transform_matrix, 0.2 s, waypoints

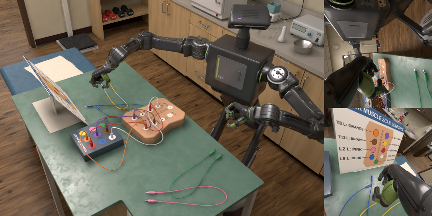R 510 -511 1043, 9 6 -99, 46 -89 -1, 10, tips 17 29 106, 18 65 108, 6 43 74, -10 40 66, -22 39 60. L 365 146 1088, 44 -59 -68, 80 60 -1, 12, tips 18 -28 106, 18 -66 107, 7 -44 74, -10 -41 66, -21 -39 60. Base. Camera 1345 589 1989, -60 -50 -62, -64 77 1
right matrix: 0.883 0.460 0.094 0.510 0.457 -0.888 0.058 -0.511 0.110 -0.008 -0.994 1.043; gripper: 0.010; thumb: 0.017 0.029 0.106; index: 0.018 0.065 0.108; middle: 0.006 0.043 0.074; ring: -0.010 0.040 0.066; little: -0.022 0.039 0.060
left matrix: -0.413 0.797 0.440 0.365 0.537 0.604 -0.589 0.146 -0.736 -0.007 -0.677 1.088; gripper: 0.012; thumb: 0.018 -0.028 0.106; index: 0.018 -0.066 0.107; middle: 0.007 -0.044 0.074; ring: -0.010 -0.041 0.066; little: -0.021 -0.039 0.060
base: 0.000 0.000 0.000

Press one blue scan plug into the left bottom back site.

right matrix: 0.954 0.249 0.170 0.518 0.245 -0.969 0.045 -0.524 0.176 -0.001 -0.984 1.035; thumb: 0.017 0.029 0.107; middle: 0.006 0.043 0.075; little: -0.021 0.039 0.060
left matrix: -0.413 0.797 0.440 0.365 0.535 0.604 -0.591 0.146 -0.736 -0.009 -0.676 1.088; ring: -0.010 -0.041 0.065
